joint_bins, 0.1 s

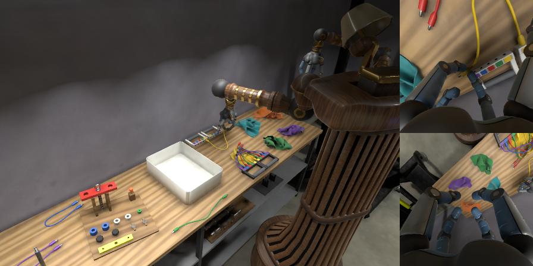R joints 47 106 -70 114 113 -101 36, 569 -154 525, 0 0 -100, 81 58 0, 44, tips 0 -32 178, 31 0 179, 0 31 178, -32 0 179. L joints 47 91 -118 89 90 -61 -12, 722 341 80, 1 1 -100, -59 81 0, 163, tips 0 148 155, 13 0 177, 0 -34 132, -17 0 179. Torso joints 399. Base. Camera -905 1088 1170, 80 -26 -54, -28 -96 5

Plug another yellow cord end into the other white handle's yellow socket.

128 127 126 130 126 129 129 57 128 128 128 128 128 128 128 128 128 128 128 128 126 126 122 127 112 135 145 213 128 128 128 128 128 128 128 128 128 128 128 128 133 128 128 128
